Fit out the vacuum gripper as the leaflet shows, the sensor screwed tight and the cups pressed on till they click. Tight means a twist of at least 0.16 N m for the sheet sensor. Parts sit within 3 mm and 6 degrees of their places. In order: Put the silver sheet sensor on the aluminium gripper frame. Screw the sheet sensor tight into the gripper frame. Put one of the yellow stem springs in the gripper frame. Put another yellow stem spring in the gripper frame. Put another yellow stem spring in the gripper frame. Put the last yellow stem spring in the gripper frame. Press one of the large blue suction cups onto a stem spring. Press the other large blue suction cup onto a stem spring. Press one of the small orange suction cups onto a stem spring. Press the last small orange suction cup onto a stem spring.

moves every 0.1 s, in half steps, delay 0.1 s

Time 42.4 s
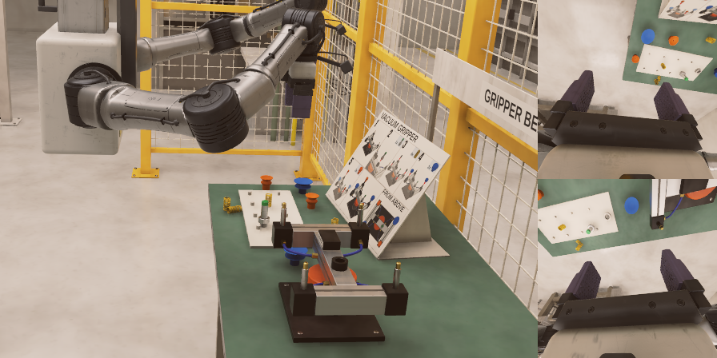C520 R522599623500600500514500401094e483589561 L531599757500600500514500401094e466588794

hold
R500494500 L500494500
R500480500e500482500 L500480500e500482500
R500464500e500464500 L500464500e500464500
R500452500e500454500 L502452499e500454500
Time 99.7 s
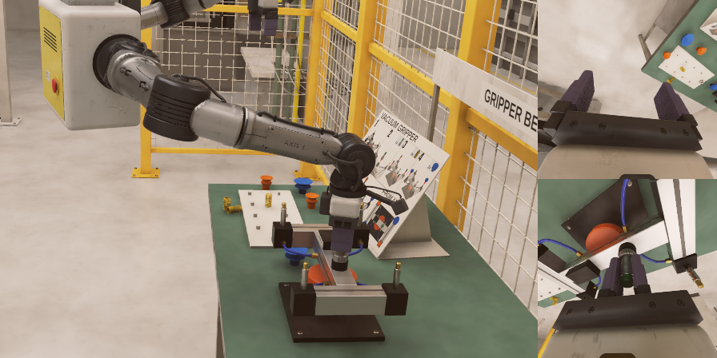C520 R546647553500600500465500406017e467581543 L497584800500600500547500412094e423572812

R499498499500606500500
R499498499500606500500
R499498499500608500500
R500498500500606500500
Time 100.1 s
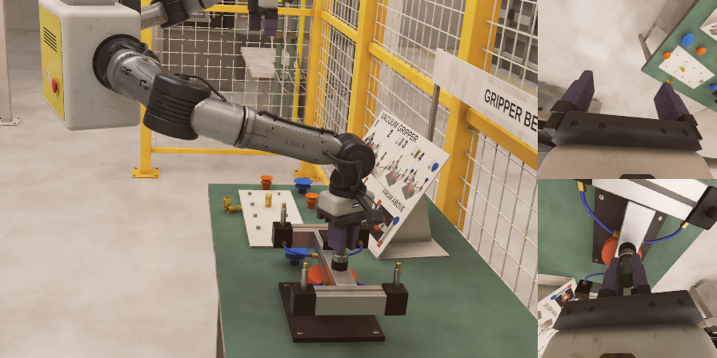C520 R546647553500600500409500459017e467580543 L497584800500600500547500412094e423572812

R500498500500606500500e499504499
R500498500500606500500
R500498500500606500500
R500498500500608500500
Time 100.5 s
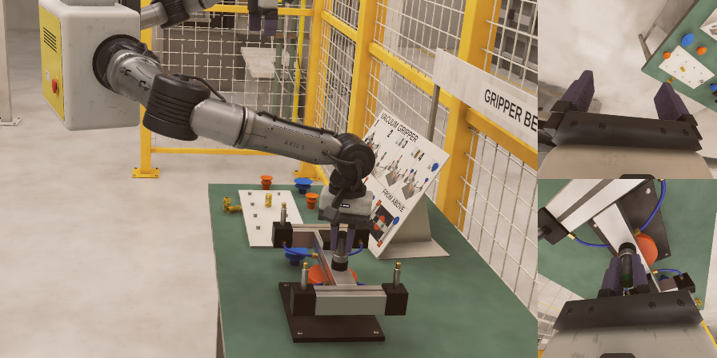C520 R546647553500600500407500536017e467580543 L496584800500600500547500412094e423572812

R500498500500608500500
R500498500500598500523
R500498500500562500500
hold
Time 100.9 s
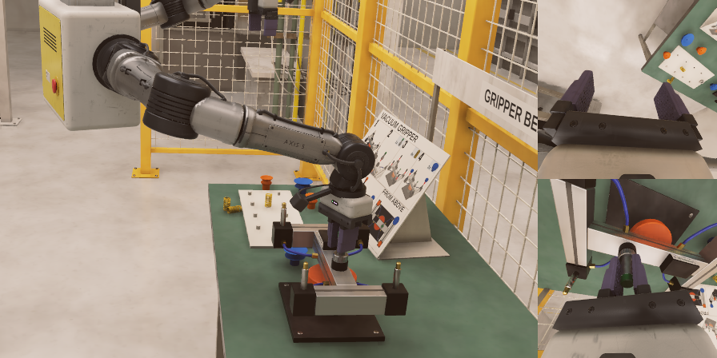C520 R546647553500600500448500586017e467580543 L496584800500600500547500412094e423572812

R500498500500504500500
hold
hold
hold
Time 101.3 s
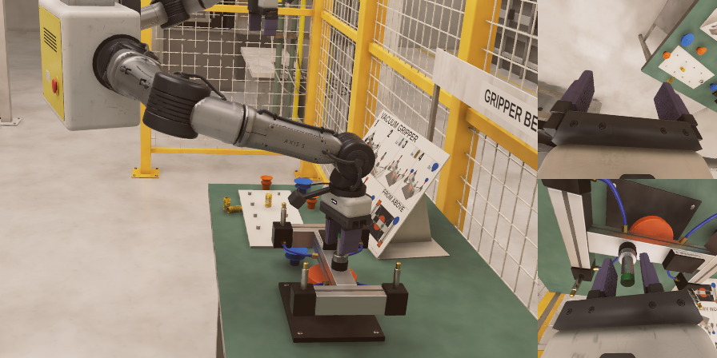C520 R546647553500600500450500587040e467580543 L497584800500600500547500412094e423572812

hold
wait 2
R500500500500456500500
R500500500500412500500e501506499
R500500500500394500500
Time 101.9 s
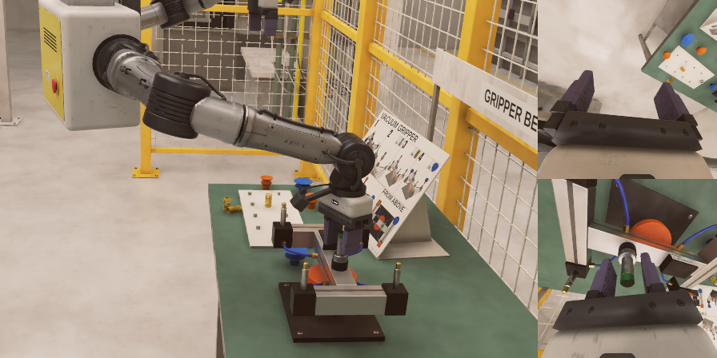C520 R546647553500600500426500567040e467580543 L497584800500600500547500412094e423572812

R500500500500394500500
R500500500500394500500
R501498499500394500500
R501500499500394500500
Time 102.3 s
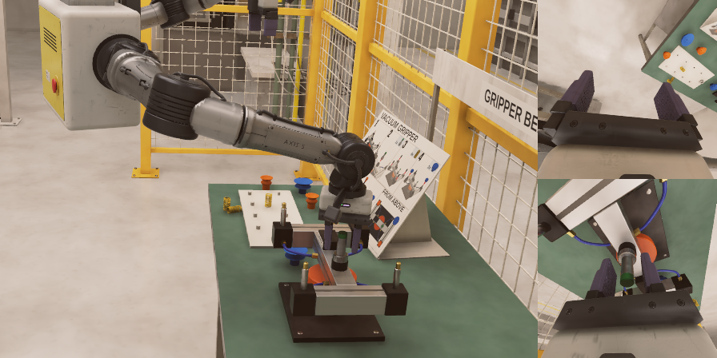C520 R546647553500600500400500494040e467580543 L497584800500600500547500412094e423572812

R500500500500394500500
R499500501500394500500e501506499
R500500500500394500500
R500500500500394500500
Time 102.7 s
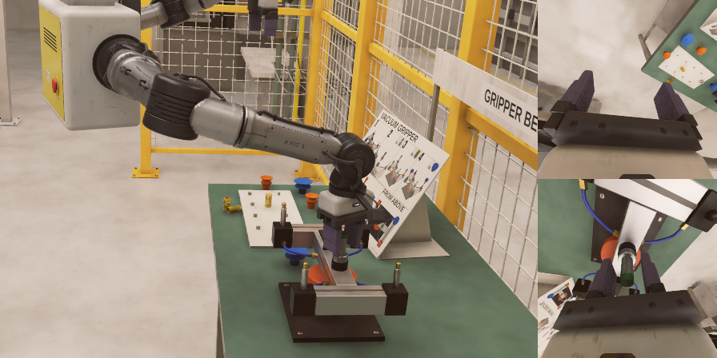C520 R546647553500600500434500425040e467580543 L496584800500600500547500412094e423572812

R500500500499394501500
R500500500500394500500
R500500500500394500500
R499500499500394500500
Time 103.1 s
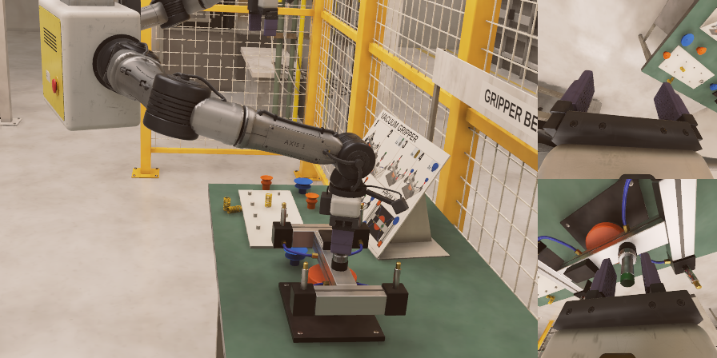C520 R546647553500600500506500400040e467580543 L497584800500600500547500412094e423572812

R500500500500394500500e501506499
R500500500500394500500
R500500500500394500500
R500500500500394500500
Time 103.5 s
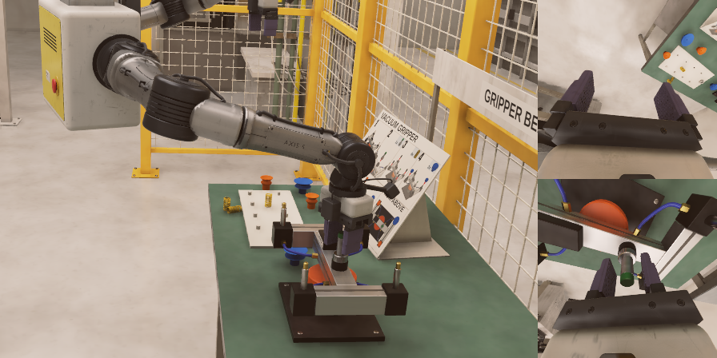C520 R546647553500600500576500435040e467581543 L497584800500600500547500412094e423572812

R500500500500394500500
R500500500500394500500
R500500500500394500500
R500500500500394500500
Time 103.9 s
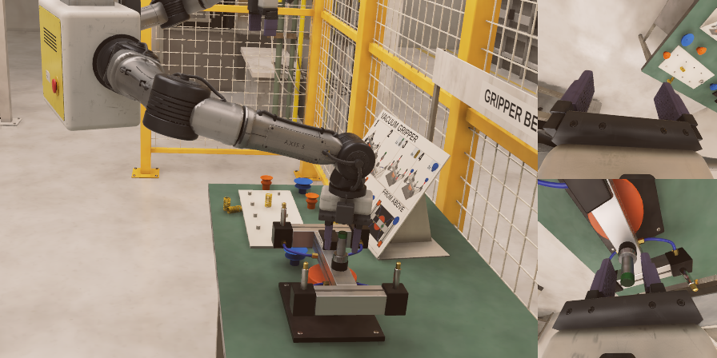C520 R546647553500600500600500507040e467580543 L497584800500600500547500412094e423572812

R500500500500394500500e499504499
R500500500500394500500
R500500500500392500500
R500500500500392500500
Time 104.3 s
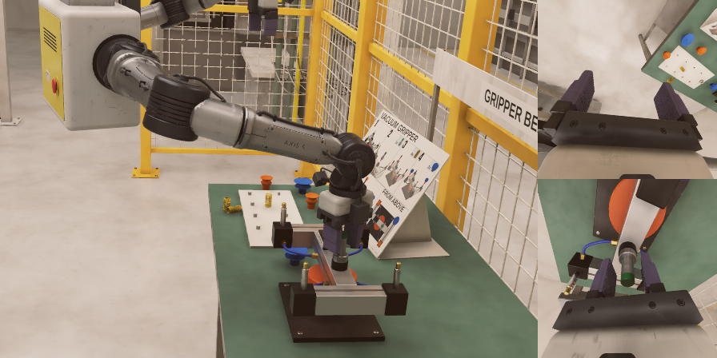C520 R546647553500600500565500576040e467581543 L496584800500600500547500412094e423572812

R500502500500402500500
R500512500500438500500
R500522500
R500528500
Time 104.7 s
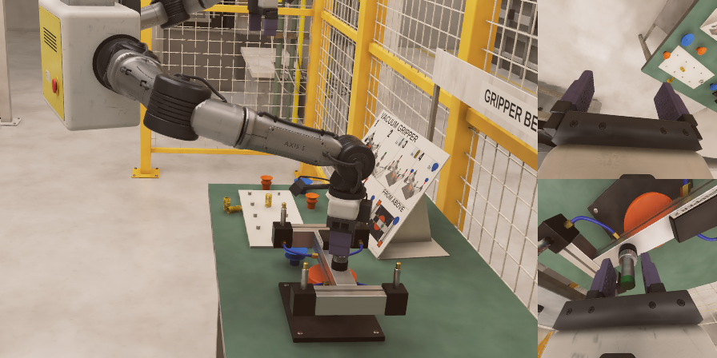C520 R546649553500600500522500597040e468581543 L497584800500600500547500412094e423572812

R500526500
R500518500500500500500
hold
hold
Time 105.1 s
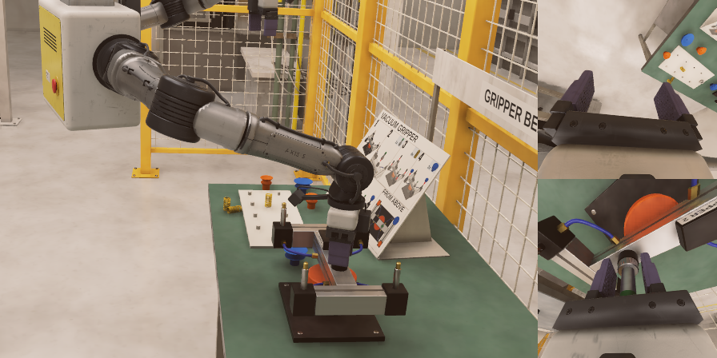C520 R546653553500600500523500597040e469581543 L497584800500600500547500412094e423572812

R500498500500500500460
hold
hold
hold
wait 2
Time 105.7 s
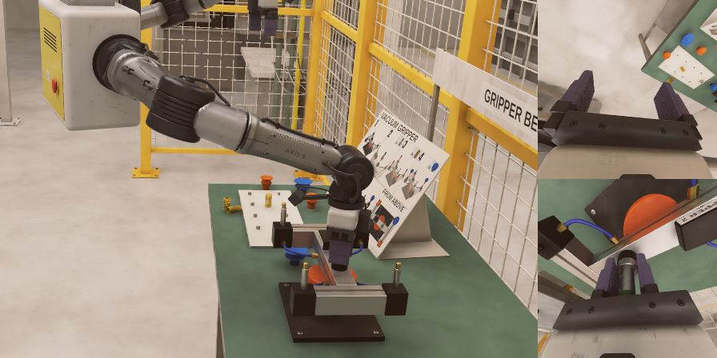C520 R546653553500600500522500597028e469581543 L497584800500600500547500412094e423572812

hold
hold
R500500500500544500500
R500500500500588500500e497504497
R500500497500606500500
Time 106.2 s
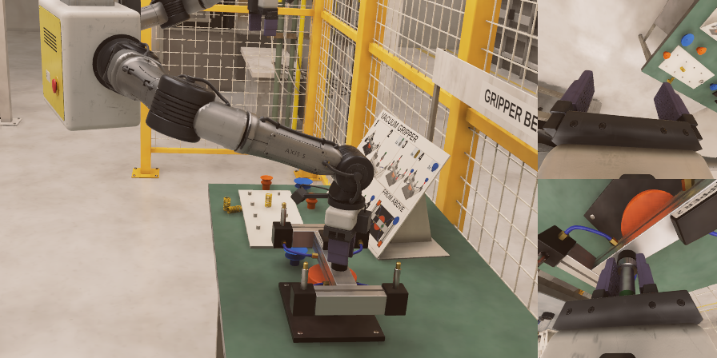C520 R546653553500600500552500586028e469581543 L497584800500600500547500412094e423572812

R500500497500606500500
R500500497499606499500
R499500499499606499500
R499500499500606500500
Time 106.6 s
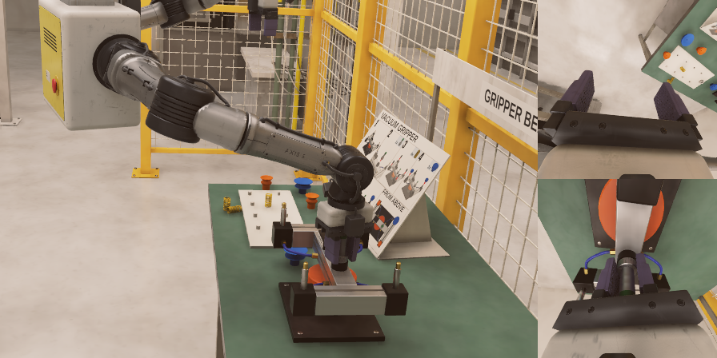C520 R546653553500600500597500524028e469581543 L497584800500600500547500412094e423572812

R499500499500606500500
R499500499500608500500e500506497
R499500499500608500500
R499500499500606500500
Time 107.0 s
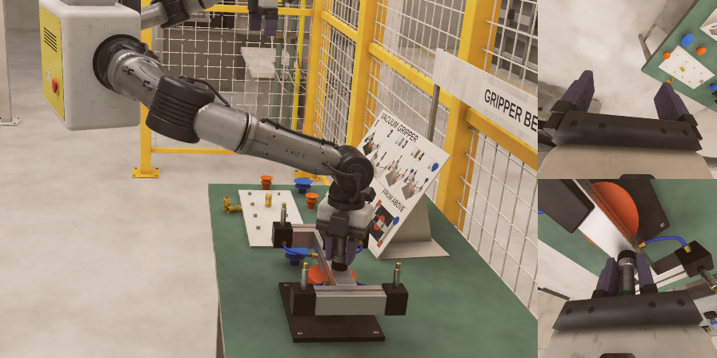C520 R546653553500600500585500447028e468582543 L497584800500600500547500412094e423572812

R499500499500606500500
R499500499500606500500
R499500499500606500500
R499500499500606500500
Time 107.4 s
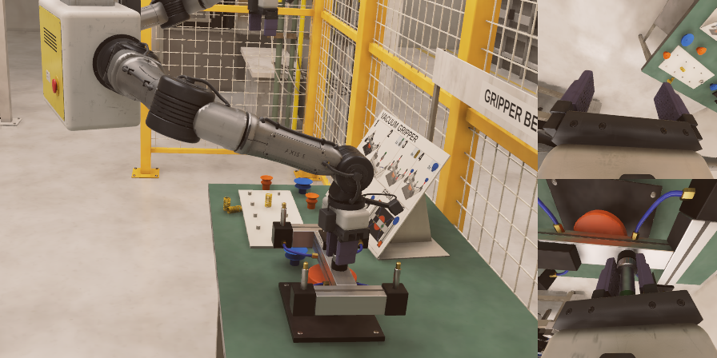C520 R546653553500600500523500403028e469581543 L497584800500600500547500412094e423572812

R499500499500606500500
R499500499500606500500
R499500499500608500500
R499500499500608500500e499504499
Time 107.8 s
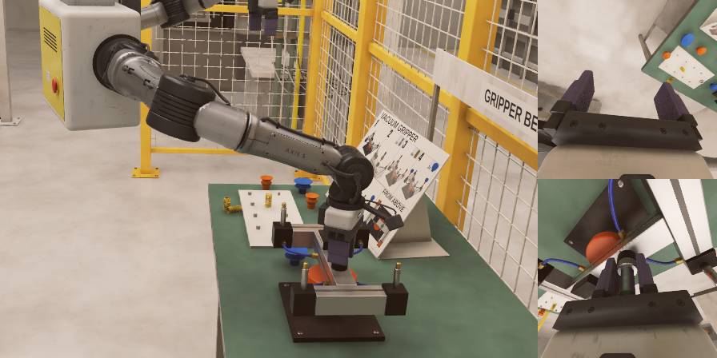C520 R546653553500600500447500415028e469581543 L497584800500600500547500412094e423572812

R499500499500606500500
R499500499500606500500
R499500499500606500500
R499500499500606500500
